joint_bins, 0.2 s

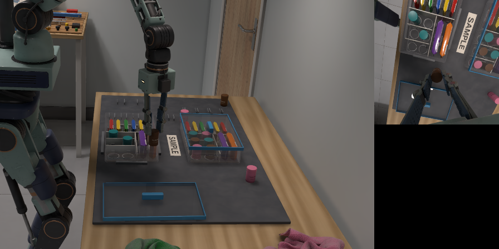R joints 15 40 -31 102 27 45 1, 424 -312 152, 0 -2 -100, 87 50 -1, 30. Torso joints 406. Base. Camera 298 -1783 822, 14 90 -41, 99 -12 8

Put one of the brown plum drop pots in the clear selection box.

114 114 116 162 139 112 136 51 129 128 128 128
